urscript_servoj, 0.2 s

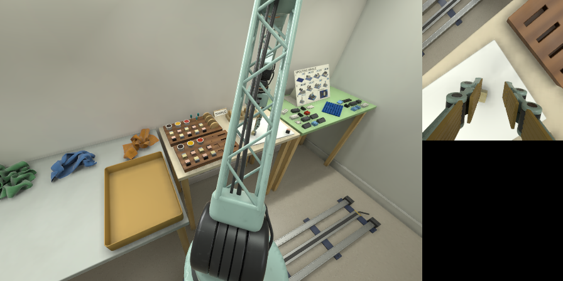R joints 82 40 106 1 36 4, 137 -738 98, 1 3 -100, 100 5 1, 41. Torso joints 102. Base. Camera 14 134 738, 31 -68 -67, -91 -41 0
servoj([1.4327, 0.6963, 1.8467, 0.0237, 0.6220, 0.0701])
rq_move(196)
set_torso([0.102])
set_base([0.000, 0.000, 0.0000])

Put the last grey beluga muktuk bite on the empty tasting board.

servoj([1.4518, 0.7326, 1.8029, -0.0083, 0.6042, 0.1793])
